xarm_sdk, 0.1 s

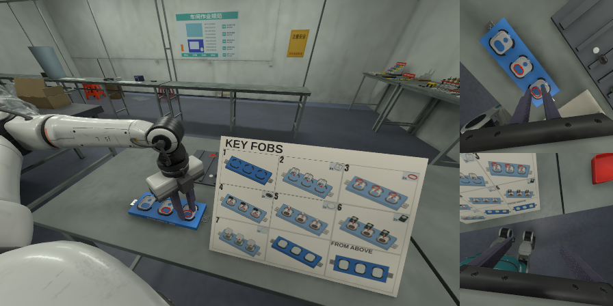R 300 -200 1072, 0 0 -100, 0 -100 0, 128. L 315 306 858, 0 0 -100, 98 -19 0, 27. Base. Camera 145 47 1264, 70 44 -57, 53 -85 0
right.set_servo_cartesian([300.3, -200.1, 1072.2, -180.0, 0.0, 0.0])
right.set_gripper_position(850)
left.set_servo_cartesian([315.1, 305.6, 857.8, -179.9, 0.0, 78.9])
left.set_gripper_position(177)
base.move(0.0, 0.0, 0.0)

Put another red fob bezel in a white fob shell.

left.set_servo_cartesian([315.1, 305.6, 855.8, -179.9, 0.0, 79.4])
left.set_gripper_position(158)
